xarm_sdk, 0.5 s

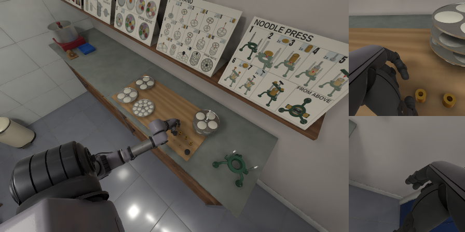R 523 -318 283, 0 -13 -99, 99 -11 1, 96, tips 15 -12 123, 26 105 124, 5 106 125, -16 106 122, -40 102 103. L 444 387 49, 27 -36 -89, -70 -71 7, 17, tips 16 -24 108, 23 -69 109, 5 -44 74, -11 -40 66, -27 -38 60. Base. Head 56 57. Camera 199 58 850, 30 46 -84, 83 -55 0
right.set_servo_cartesian([522.9, -317.6, 283.1, 179.2, 7.2, 83.4])
right.set_gripper_position(850)
right.move_thumb(15.0, -12.1, 123.1)
right.move_index(25.9, 105.4, 124.4)
right.move_middle(5.0, 106.3, 125.3)
right.move_ring(-16.1, 106.2, 121.7)
right.move_little(-39.7, 102.0, 103.2)
left.set_servo_cartesian([444.2, 387.4, 49.2, 175.3, -26.6, -42.7])
left.set_gripper_position(150)
left.move_thumb(15.7, -24.2, 108.2)
left.move_index(22.9, -68.8, 109.3)
left.move_middle(5.0, -43.5, 74.0)
left.move_ring(-11.3, -40.3, 66.2)
left.move_little(-27.1, -38.0, 59.9)
base.move(0.0, 0.0, 0.0)
head.move(56.4, 56.8)

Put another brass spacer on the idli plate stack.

right.move_thumb(15.0, -12.0, 123.1)
left.set_servo_cartesian([457.3, 370.9, 27.2, 175.3, -26.6, -42.7])
left.set_gripper_position(152)
left.move_thumb(15.7, -24.4, 108.2)
left.move_index(22.7, -68.5, 109.1)
left.move_middle(5.0, -43.6, 73.7)
left.move_ring(-11.4, -40.3, 65.8)
left.move_little(-27.2, -38.0, 59.9)
